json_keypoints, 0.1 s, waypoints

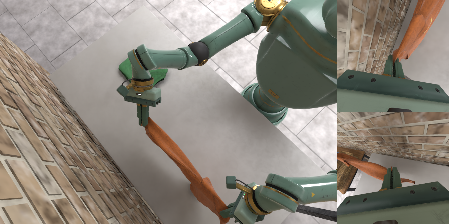R 694 -229 1243, 56 50 -66, 49 -84 -22, 3. L 695 148 1241, 55 -10 -83, -83 -11 -54, 4. Base. Camera 729 3 1979, -16 -26 -95, -74 67 -6
{"right": {"points": [626.9, -289.1, 1322.3, 688.0, -219.1, 1245.4, 699.3, -238.4, 1240.3]}, "left": {"points": [628.7, 160.1, 1340.3, 684.6, 146.8, 1234.3, 704.6, 149.4, 1247.2]}, "base": [0.0, 0.0, 0.000]}

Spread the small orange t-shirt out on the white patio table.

{"right": {"points": [627.0, -289.5, 1322.4, 687.4, -218.3, 1246.0, 699.9, -239.2, 1240.5]}, "left": {"points": [629.0, 160.3, 1341.2, 686.2, 147.1, 1236.0, 704.1, 149.5, 1247.6]}, "base": [0.2, 0.0, 0.000]}
